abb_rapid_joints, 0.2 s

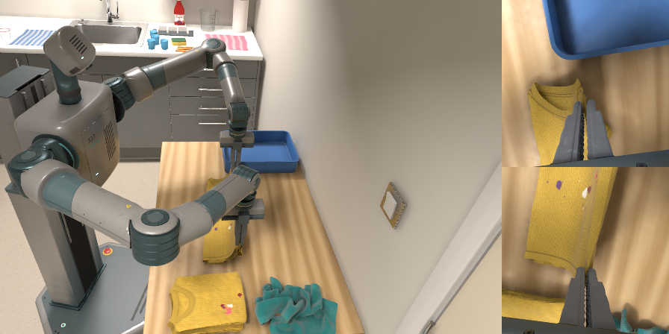R joints 97 27 -101 98 -86 81 -37, 617 -108 875, 0 0 -100, 96 28 0, 3. L joints 111 49 -120 118 -84 72 -9, 528 268 874, 0 0 -100, 96 28 0, 6. Torso joints 631. Base. Camera 704 -914 1798, -7 79 -61, 98 16 8
T_ROB_R: MoveAbsJ [96.6,27.4,-101.3,97.6,-85.6,81.0,-36.9], vmax, fine, tool0;
T_ROB_R: g_MoveTo 3.5;
T_ROB_L: MoveAbsJ [110.8,48.9,-119.9,118.5,-84.5,71.7,-8.7], vmax, fine, tool0;
T_ROB_L: g_MoveTo 5.6;
Set_torso [631.3];
Set_base [0.0,0.0,0.0];

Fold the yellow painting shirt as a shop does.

T_ROB_R: MoveAbsJ [96.6,27.2,-101.3,97.5,-85.6,81.0,-37.0], vmax, fine, tool0;
T_ROB_R: g_MoveTo 0.0;
T_ROB_L: MoveAbsJ [110.7,48.7,-119.7,117.6,-84.2,71.8,-9.5], vmax, fine, tool0;
T_ROB_L: g_MoveTo 3.8;
